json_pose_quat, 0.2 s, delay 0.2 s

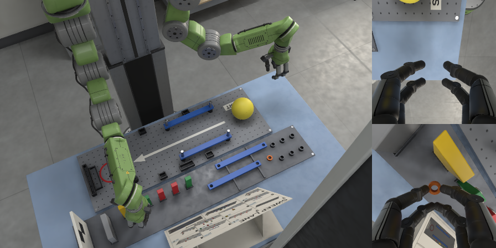R 591 -248 73, 1 0 -100, -78 62 -1, 17, tips 18 -15 146, 18 18 145, -18 5 145, -18 -5 145. L 259 533 140, -1 0 -100, -100 1 1, 31, tips 18 24 147, 18 -24 146, -18 -24 146, -18 23 146. Base. Camera 1010 -188 1325, -49 18 -85, 42 91 -5
{"right": {"position": [0.591, -0.248, 0.073], "rotation": [0.003, -0.433, 0.901, -0.004], "gripper": 0.017, "thumb": [0.018, -0.015, 0.146], "index": [0.018, 0.018, 0.145], "middle": [-0.018, 0.005, 0.145], "ring": [-0.018, -0.005, 0.145]}, "left": {"position": [0.259, 0.533, 0.140], "rotation": [0.003, 0.702, -0.712, -0.001], "gripper": 0.031, "thumb": [0.018, 0.024, 0.147], "index": [0.018, -0.024, 0.146], "middle": [-0.018, -0.024, 0.146], "ring": [-0.018, 0.023, 0.146]}, "base": [0.000, 0.000, 0.000]}

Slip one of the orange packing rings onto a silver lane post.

{"right": {"position": [0.525, -0.208, 0.135], "rotation": [-0.001, -0.194, 0.981, -0.004], "gripper": 0.002, "thumb": [0.018, 0.001, 0.139], "index": [0.018, -0.005, 0.135], "middle": [-0.018, -0.017, 0.133], "ring": [-0.018, 0.018, 0.132]}, "left": {"position": [0.258, 0.533, 0.140], "middle": [-0.018, -0.023, 0.146]}}
